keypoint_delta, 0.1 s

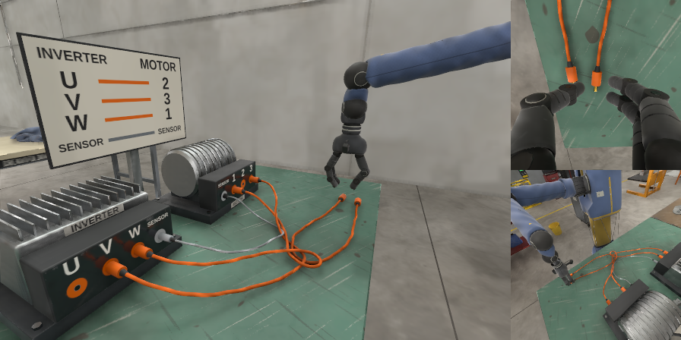R 324 315 863, 0 100 1, -84 -1 54, 38, tips 0 -31 176, 15 30 178, -15 30 178. Base. Camera 389, 0 30 95, 100 -1 0

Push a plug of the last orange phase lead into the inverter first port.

R497507496495499504505499497t500504500i500495500m500495500 B500500500
